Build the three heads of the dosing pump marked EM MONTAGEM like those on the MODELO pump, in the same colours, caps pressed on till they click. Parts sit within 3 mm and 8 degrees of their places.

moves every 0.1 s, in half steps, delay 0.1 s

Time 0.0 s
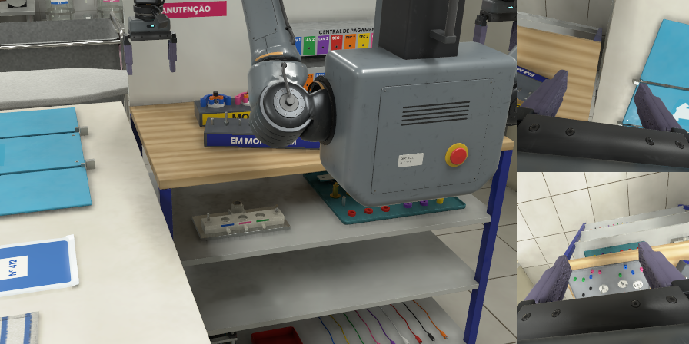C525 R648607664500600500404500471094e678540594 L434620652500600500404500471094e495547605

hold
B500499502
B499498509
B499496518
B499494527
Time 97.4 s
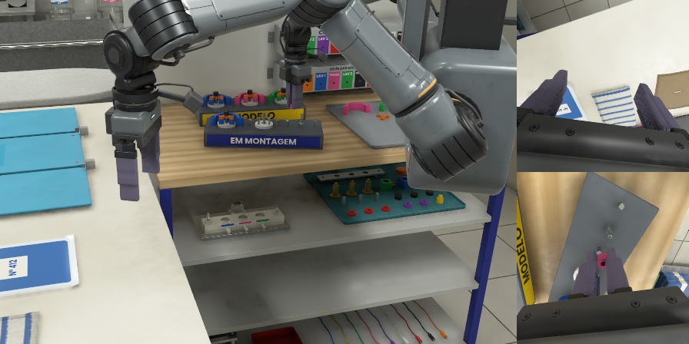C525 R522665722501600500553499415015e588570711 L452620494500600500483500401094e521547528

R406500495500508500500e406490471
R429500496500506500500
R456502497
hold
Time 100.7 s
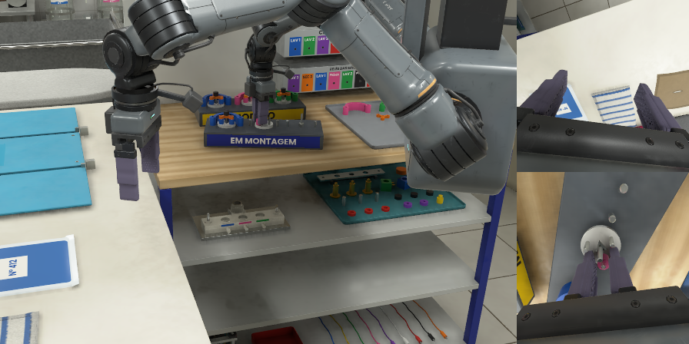C525 R503677721500600500548500412021e569574708 L452620494500600500483500401094e521547528

R500500500
hold
R500496500
R500482500
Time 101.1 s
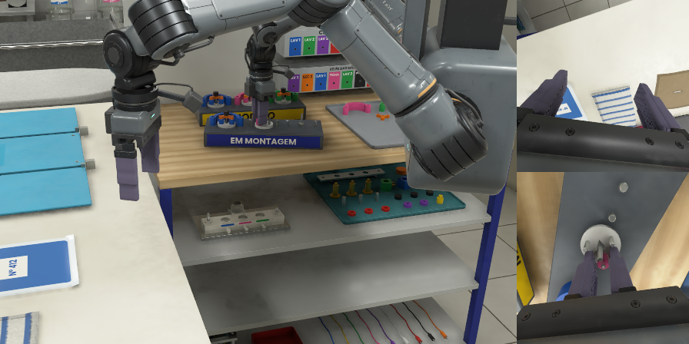C525 R503677720500600500548500412021e569574708 L452620494500600500483500401094e521547528

R502462501
R514442505
R532434510500500500540
R563458521500502500540
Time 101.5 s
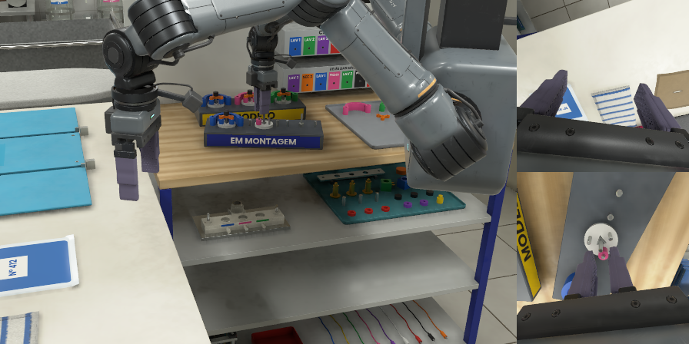C525 R506666722500600500548500412021e575569707 L452620494500600500483500401094e521547528

R593490532500504500540
R605506533500504498540
R605508533500504498533e596518521
R604508533500504500500e592502505
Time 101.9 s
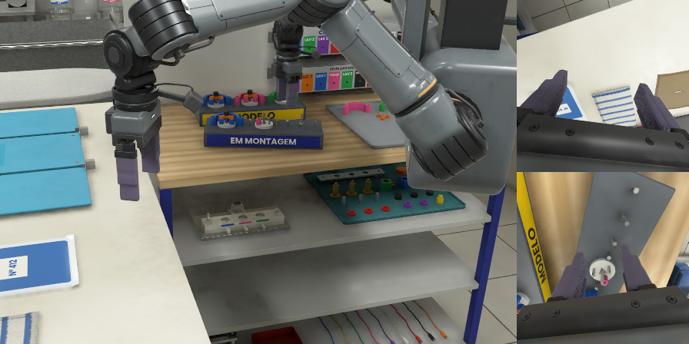C525 R527665729500600500545500411062e597572713 L452620494500600500483500401094e521547528

R604506533502504500500e587490494
R605506533501504498500e581486487
R605508533500504498500e576482481
R606510535500504500500e570478474
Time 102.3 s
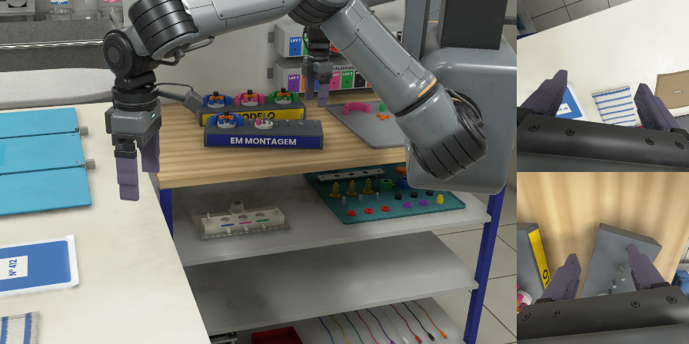C525 R550667736500600500543500410066e615570711 L452620494500600500483500401094e521547528

R606510535500504500500
R606514535500504498500
R604516533500504498500
R604518533500506500500
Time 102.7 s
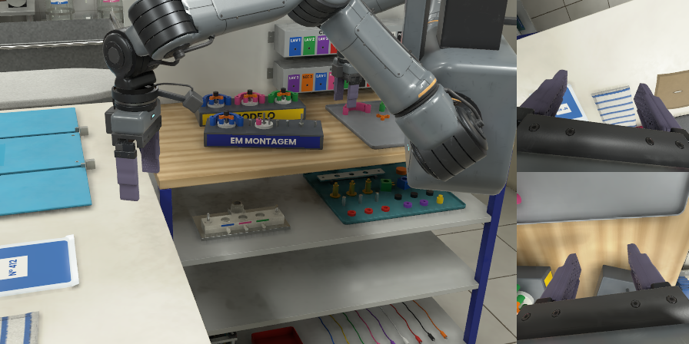C525 R573670743500600500540500408066e628565704 L452620494500600500483500401094e521547528

R604520533
R604520533502504500500
R602518534502504500500
R602518534500504500500
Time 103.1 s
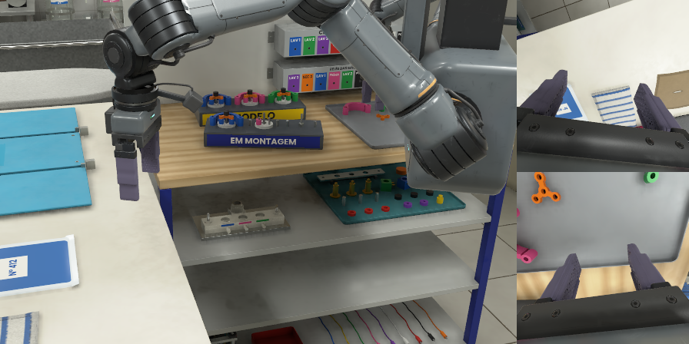C525 R596674751500600500537500407066e636563700 L452620494500600500483500401094e521547528

R602518534500504498500
R602518534500504498500
R602518534500504500500
R604520533502504500500
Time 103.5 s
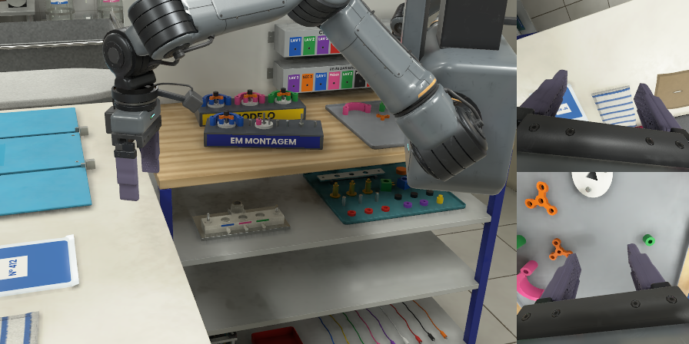C525 R619678758500600499534499406066e640565698 L452620494500600500483500401094e521547528

R597518531502504500500e503508503
R574514522
R550508516
R523504509
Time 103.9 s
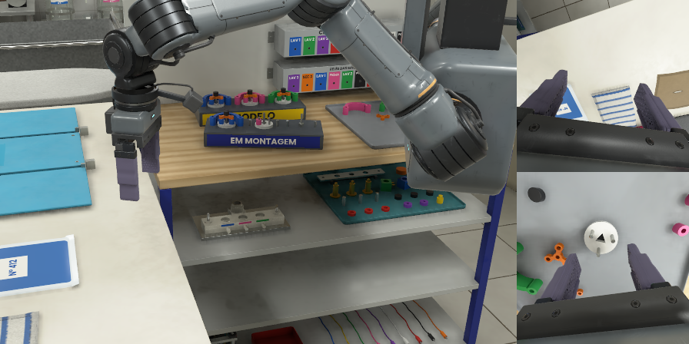C525 R636681763500600500533500405066e641567699 L452620494500600500483500401094e521548528

R507502502
hold
hold
R498512500
R498526500
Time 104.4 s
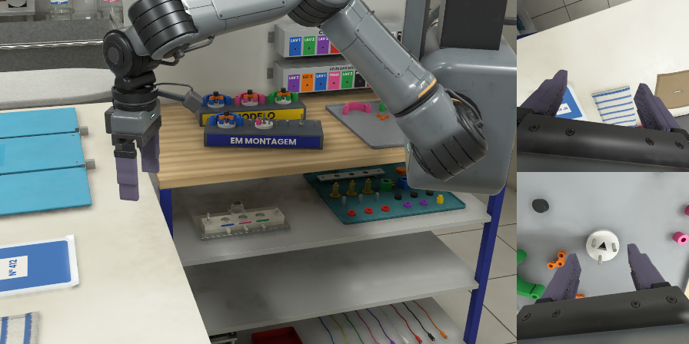C525 R637682764500600500533500405066e641568699 L452620494500600500483500401094e521548528

R498538500
R500540500
R500534498
R502522500
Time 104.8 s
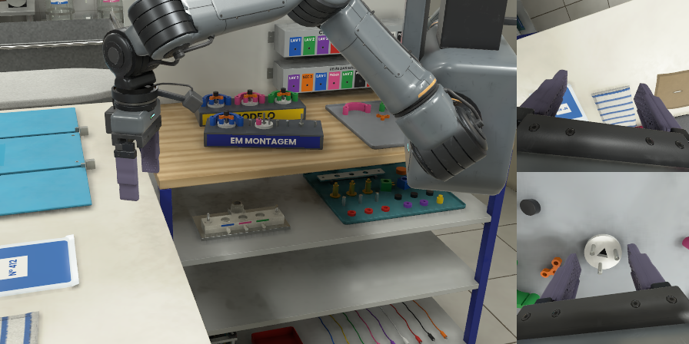C525 R636690764500600500533500405066e641572702 L452620494500600500483500401094e521548528

R500512502
hold
R500500500
R500500498500500500483
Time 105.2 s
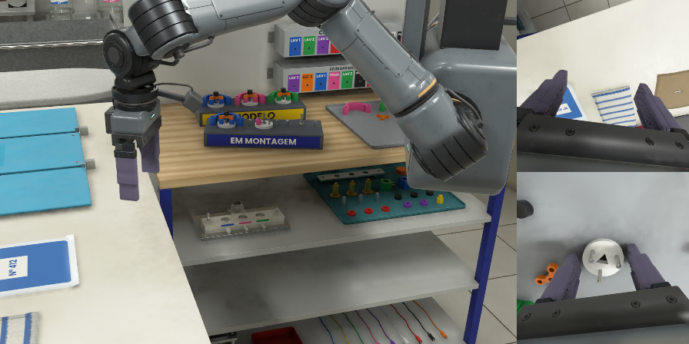C525 R636692764500600500533500405066e641573703 L452620494500600500483500401094e521548528

hold
hold
hold
hold
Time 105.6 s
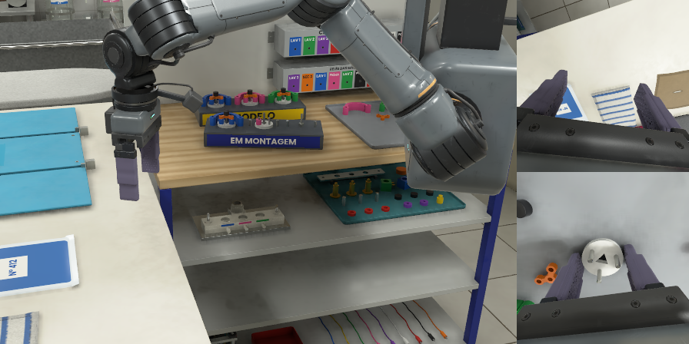C525 R636692764500600500533500406053e641573703 L452620494500600500483500401094e521548528

hold
hold
R500500500500500500495
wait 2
R502482500
R498462500
R484440496500498500500
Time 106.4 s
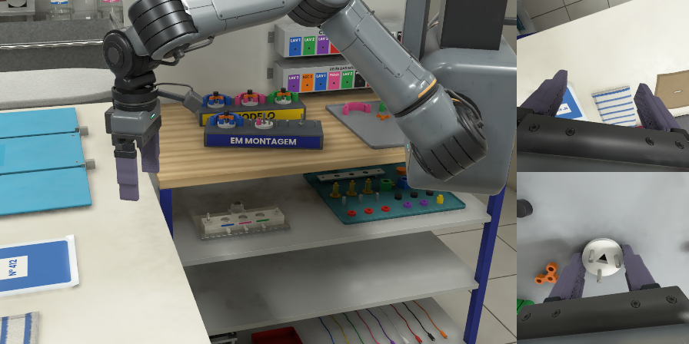C525 R636691763500600500533500405053e641572702 L452620494500600500483500401094e521548528

R467432486500496500500
R440446474498490500500
R415470466498486500500
R406484462500484500500
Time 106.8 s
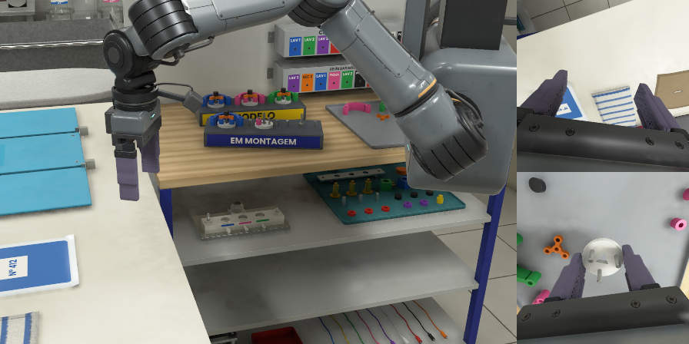C525 R626677760500600500538500407053e639562697 L452620494500600500483500401094e521548528

R405484460500482500500
R405484460498482500500
R404484463498484500500
R406484462500484500500
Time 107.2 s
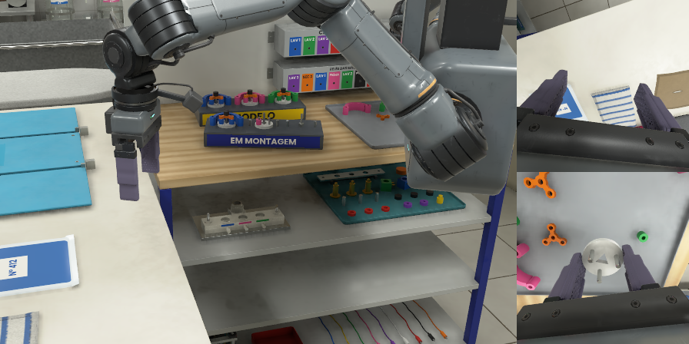C525 R605674751500600500550500413053e635559696 L452620494500600500483500401094e521548528

R405484460500482500500
R405486460498482500500
R406486462498484500500
R406484462500484502500
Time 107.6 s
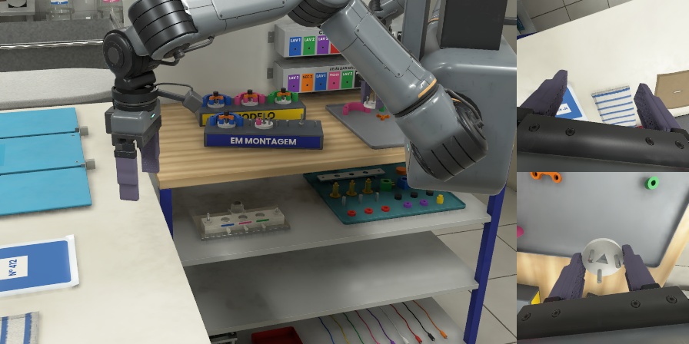C525 R584670742500600500561500420053e629558699 L452620494500600500483500401094e521548528

R405486460500484502500
R403488461500484500500
R403490461500482500500
R403494461500482500500
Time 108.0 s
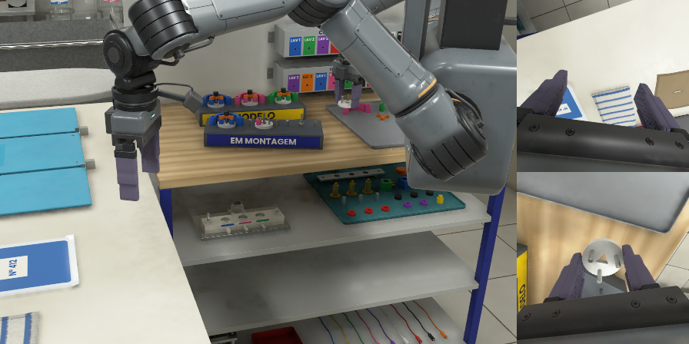C525 R563667734500600500570500429053e620560704 L452620494500600500483500401094e521548528

R406496462500484500500e438514524
R406498462498486500500e433512519
R410500463498488500500e432510515
R431500472500492502500
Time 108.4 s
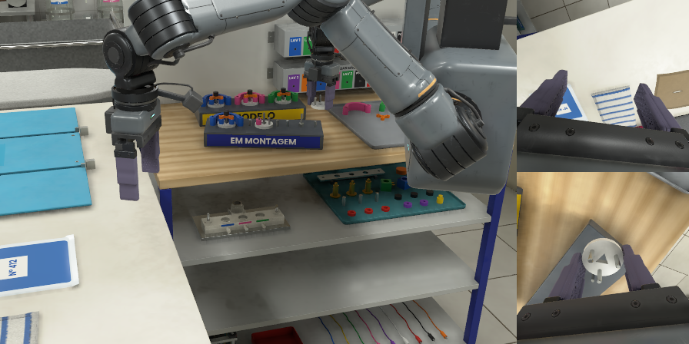C525 R542667725501600500578499437053e605563708 L452620494500600500483500401094e521547528

R454500483500496502500
R479500491
hold
R500498500
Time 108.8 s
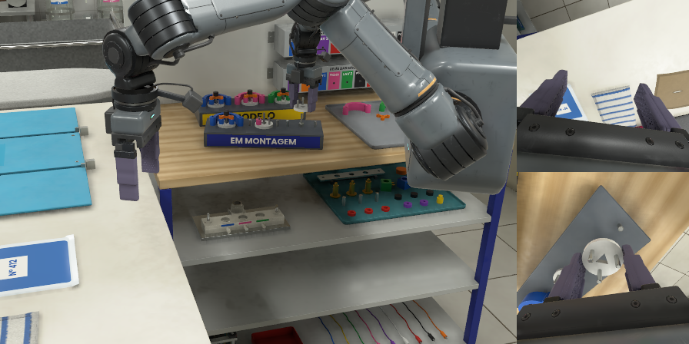C525 R534667722500600500580500439053e600564709 L452620494500600500483500401094e521547528

hold
R500502500
R500512500
R500526500500498500500
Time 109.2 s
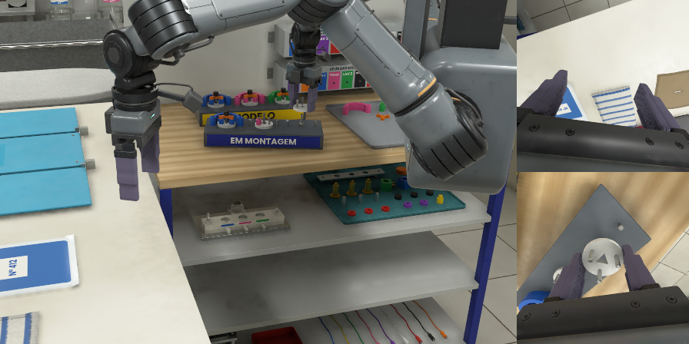C525 R534668722500600500580500440053e600564709 L452620494500600500483500401094e521547528

R500538500
R500542498
R500540498
R500534500
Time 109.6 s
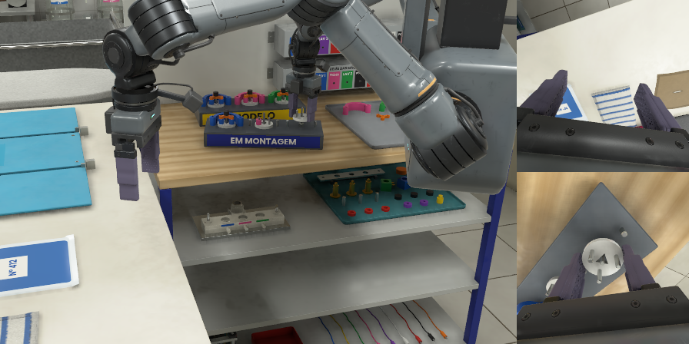C525 R534676722500600500580500440053e598569712 L452620494500600500483500401094e521547528

R500526500
R498518500500500500510
R500510500500500500507
hold
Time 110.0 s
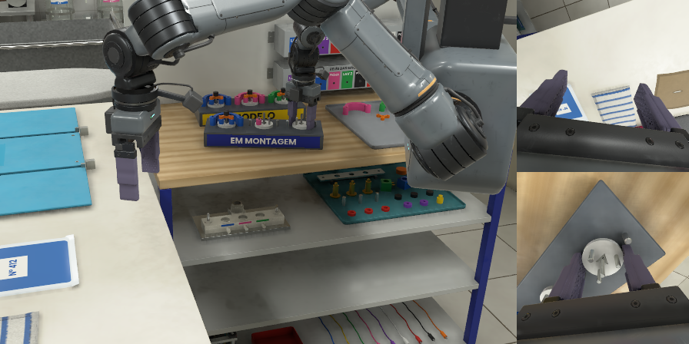C525 R534681722500600500580500440053e597571713 L452620494500600500483500401094e521547528

hold
R500500500
hold
hold
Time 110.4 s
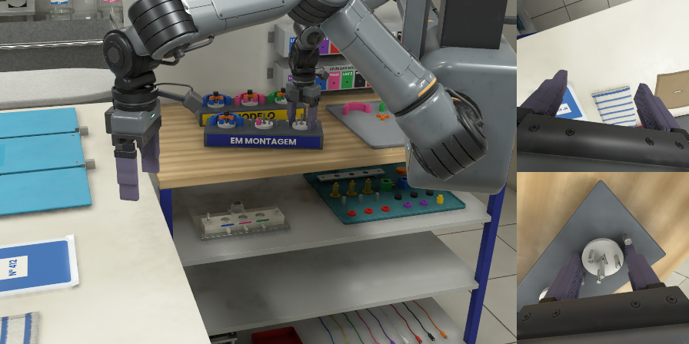C525 R534681722500600500580500440060e597571713 L452620494500600500483500401094e521547528

hold
R500482500
R500460500
R500432502
R509418502
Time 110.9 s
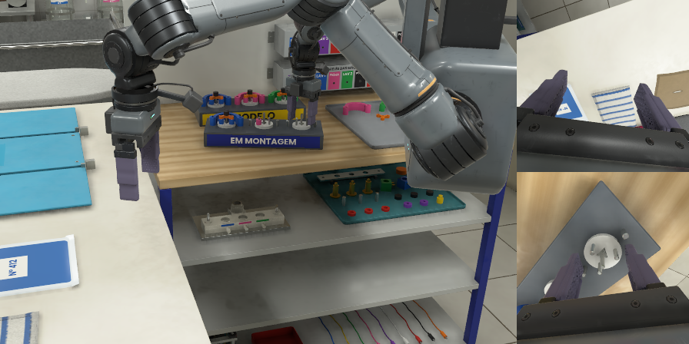C525 R534672722500600500580500440060e599567711 L452620494500600500483500401094e521547528

R543444507e550466477
R583482516500500500467e572480482
R604504519e582486481
R606512518e576484476
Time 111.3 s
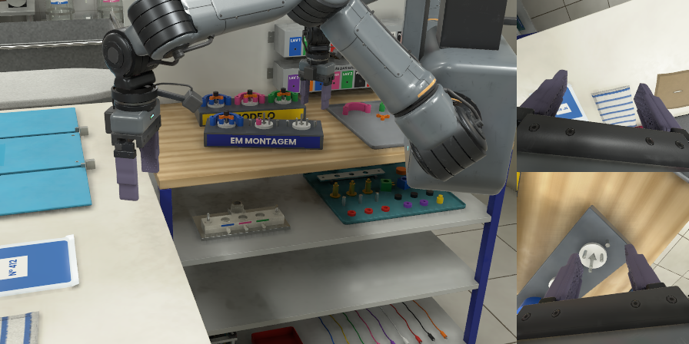C525 R549665725499600500580500440058e614561706 L452620494500600500483500401094e521547528

R606518518
R606520518
R606522518
R604524521
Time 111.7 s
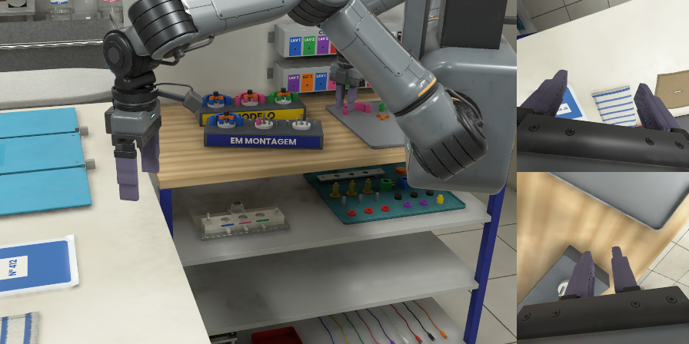C525 R572669729499600500580501440027e628558699 L452620494500600500483500401094e521547528

R604526519
R604526519
R604526519
R602526521
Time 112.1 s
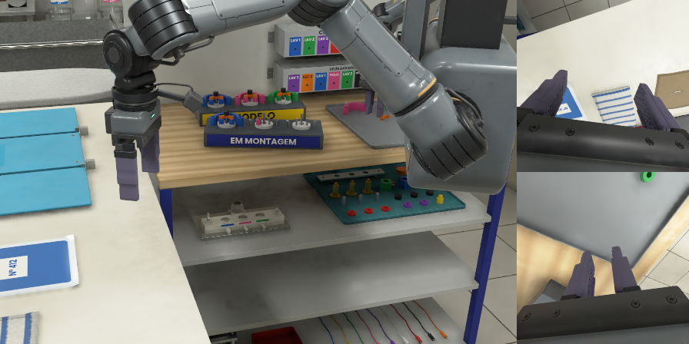C525 R595675733499600500580500440027e637556693 L452620494500600500483500401094e521547528

R602526519
R596526519
R576520514
R550512510
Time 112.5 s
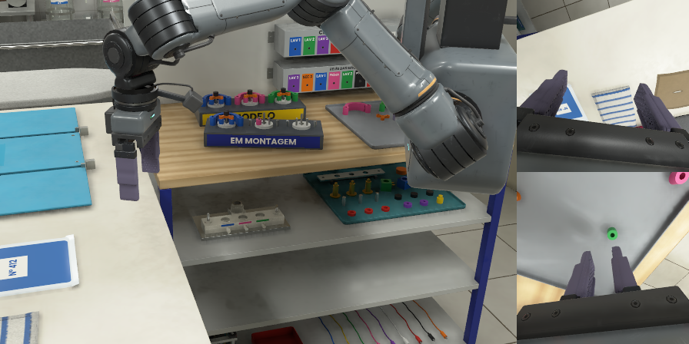C525 R614680736499600500580500440027e642556690 L452620494500600500483500401094e521547528

R524506504
hold
hold
R500512500
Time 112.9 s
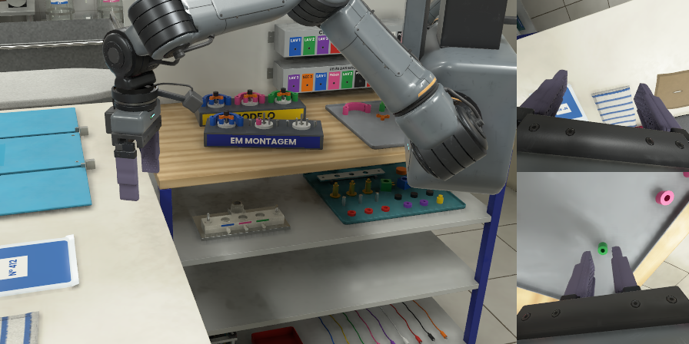C525 R618682737499600500580500440027e643557690 L452620494500600500483500401094e521547528

R500524500
R498532500
R498534500
R498528500
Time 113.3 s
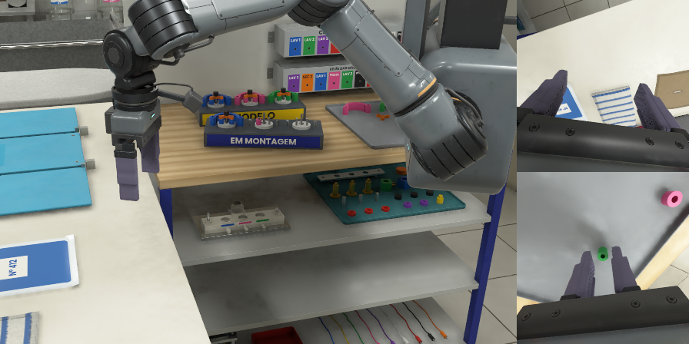C525 R618687737500600500580500440027e643559692 L452620494500600500483500401094e521547528

R500520500
R500512500
hold
hold
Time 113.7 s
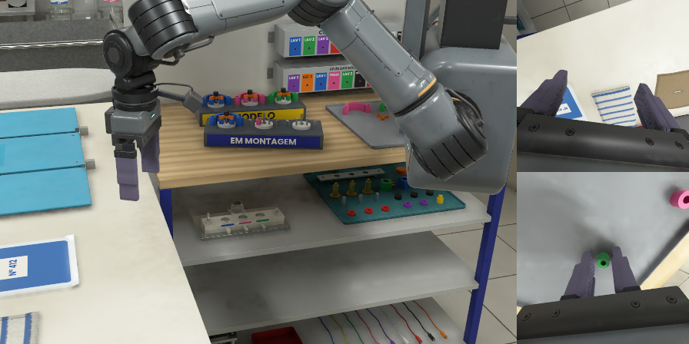C525 R618691737500600500580500440027e642562695 L452620494500600500483500401094e521547528

R500500500500500498485
hold
hold
hold
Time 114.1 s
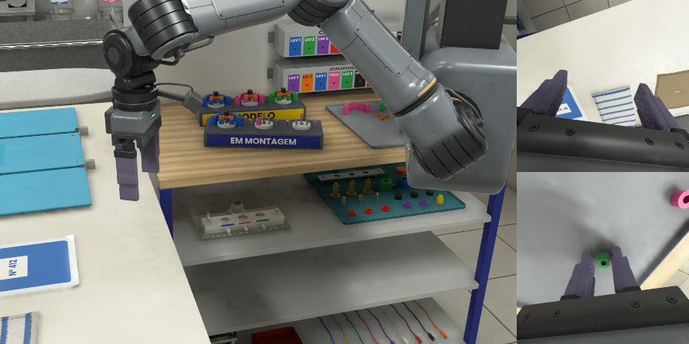C525 R618691737500600500580499440025e642562695 L452620494500600500483500401094e521547528

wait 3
R500500500500500500496
hold
hold
R500482500
R498462500
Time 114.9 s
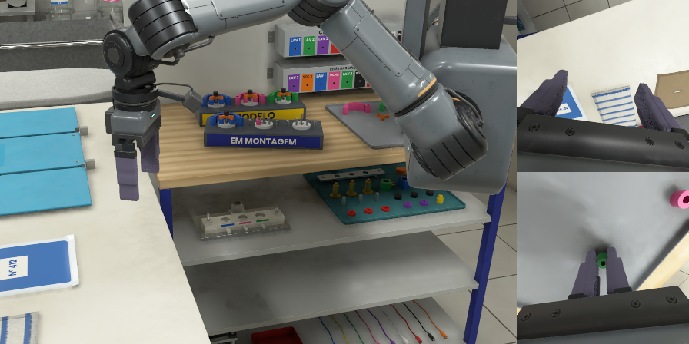C525 R618689737500600500580499440015e642561694 L452620494500600500483500401094e521547528

R485440498500502500500
R463428491500506500500
R434442486500510500500
R411466482498512500500
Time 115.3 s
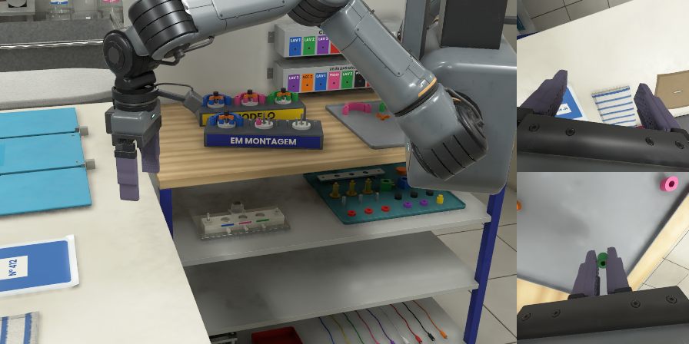C525 R610676736500600500577500437015e641554689 L452620494500600500483500401094e521547528

R400476480498514500500
R398478481500516500500
R398478479500516500500
R398478481500514500500
